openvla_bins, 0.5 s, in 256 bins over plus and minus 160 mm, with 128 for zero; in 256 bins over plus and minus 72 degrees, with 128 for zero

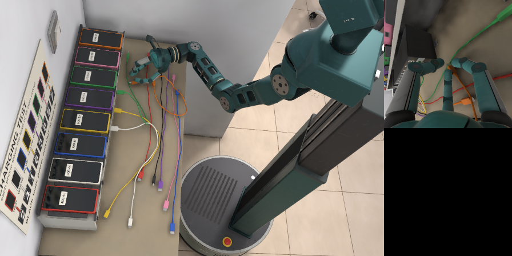R -221 -208 1440, -85 47 24, 39 26 89, 19, tips 0 -18 152, 15 9 153, -15 9 153. Base. Camera 1228, 17 -47 -87

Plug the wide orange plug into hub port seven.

128 129 132 123 127 128 32 128 128 128 128 128 128 128 128 128 128 128 128
